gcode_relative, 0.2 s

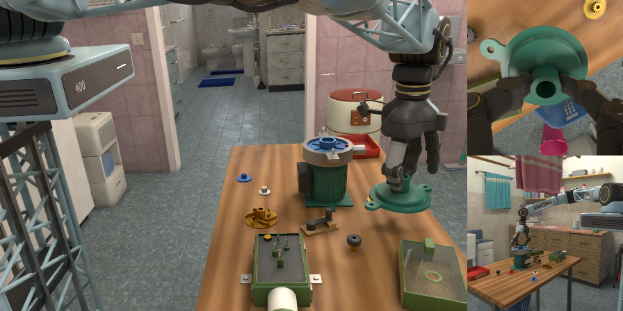R 767 33 123, 1 3 -100, 65 76 3, 23, tips 0 -24 174, 30 95 176, 0 23 177, -30 95 176. Base. Camera 486 -658 488, -8 92 -39, 100 6 -7

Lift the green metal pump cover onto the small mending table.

G91 G1 X1.2 Y-1.8 Z-41.6 A-0.2 B0.2 C-4.7 S8.4
